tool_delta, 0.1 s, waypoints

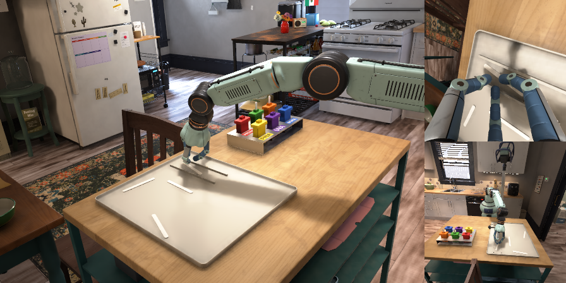R -106 528 1088, -25 90 36, 51 44 -74, 16, tips 0 -16 147, 14 8 146, -14 8 146. Base. Camera 574, -3 40 92, 100 6 0

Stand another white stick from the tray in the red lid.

R499501501500500500499t500500500i500500500m500500500 B500501500
